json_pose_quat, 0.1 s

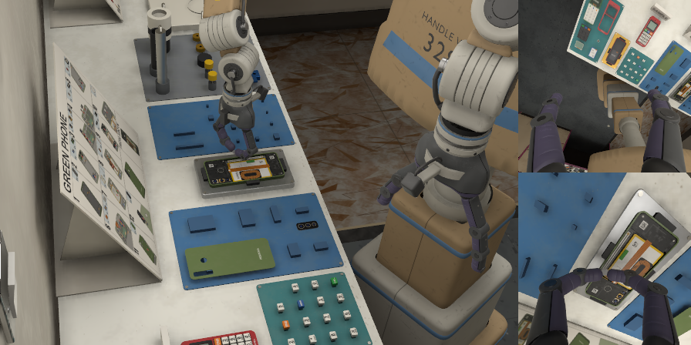R 190 -427 35, 1 1 -100, -1 100 1, 5, tips 0 -11 130, 0 11 130. L 386 136 416, 0 0 -100, 0 -100 0, 126, tips 0 75 146, 0 -74 147. Base. Camera 1002 404 1096, -53 -49 -69, -72 69 6
{"right": {"position": [0.190, -0.427, 0.035], "rotation": [0.003, -0.005, 1.000, 0.004], "gripper": 0.005, "thumb": [0.000, -0.011, 0.130], "index": [0.000, 0.011, 0.130]}, "left": {"position": [0.386, 0.136, 0.416], "rotation": [0.001, -1.000, 0.000, 0.001], "gripper": 0.126, "thumb": [0.000, 0.075, 0.146], "index": [0.000, -0.074, 0.147]}, "base": [0.000, 0.000, 0.000]}

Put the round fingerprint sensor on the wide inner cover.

{"right": {"position": [0.222, -0.419, 0.031], "rotation": [0.002, -0.006, 1.000, 0.002], "gripper": 0.000, "thumb": [0.000, -0.009, 0.128], "index": [0.000, 0.006, 0.128]}}
